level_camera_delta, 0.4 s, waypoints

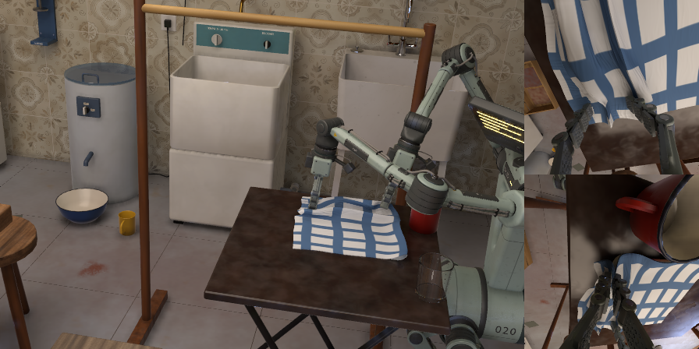R 404 844 1680, -27 95 -15, -17 -20 -97, 4. L 198 869 1694, -10 99 3, -16 2 -99, 74. Camera 1664, 2 42 91, 100 -6 0

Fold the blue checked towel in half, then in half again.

R500500500500500500502 L500499496500500500482
